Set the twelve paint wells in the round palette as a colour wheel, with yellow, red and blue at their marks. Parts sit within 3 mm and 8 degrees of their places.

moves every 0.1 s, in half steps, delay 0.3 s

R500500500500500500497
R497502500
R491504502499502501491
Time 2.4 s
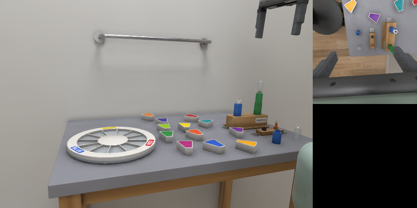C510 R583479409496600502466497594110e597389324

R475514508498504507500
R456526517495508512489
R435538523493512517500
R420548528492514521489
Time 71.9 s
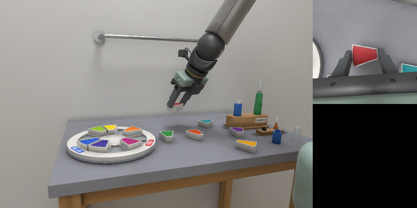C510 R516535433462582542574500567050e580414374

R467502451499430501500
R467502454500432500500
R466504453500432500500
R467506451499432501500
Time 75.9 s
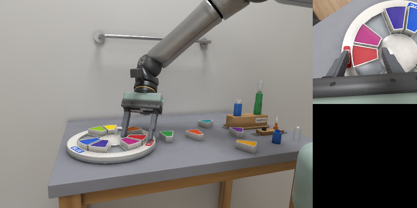C510 R487550388487582444402500522064e561448391

R526464511501514499500
R550464523501530499500
R574468536501546499500
R595480547501558499500e607436494
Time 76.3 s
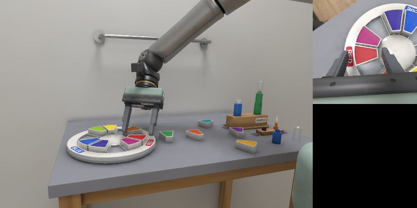C510 R488545389487582444403500523064e563445390

R605494551501564499500e610446491
R607506552501566499500e600456486
R598518547503560497500e583470485
R584524540503550497500
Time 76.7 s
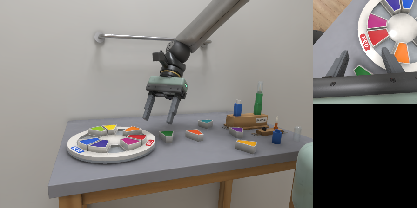C510 R503539396470583453416500554064e580431389

R561524529501536499500
R533516516500520500500
R512508508500508500500
hold
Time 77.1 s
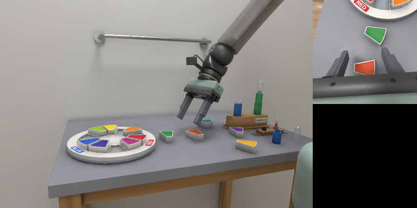C510 R525542406454584472449500586064e599424386

R500502500
hold
R500500500
R500504500
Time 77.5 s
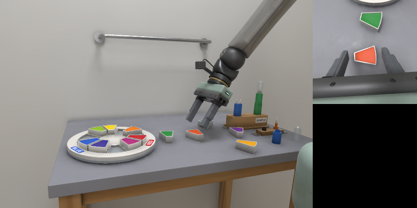C510 R530544409451584477457500590064e603425386

R500512500
R500522500499500499500
R501528499
R500526500
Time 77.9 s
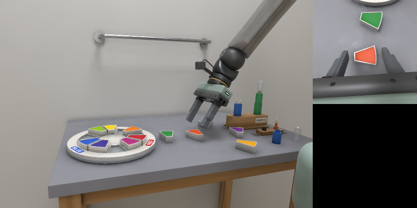C510 R530544409451584477457500590064e603425386

R500520500
R500514500
R500508500
R500504500500500500460
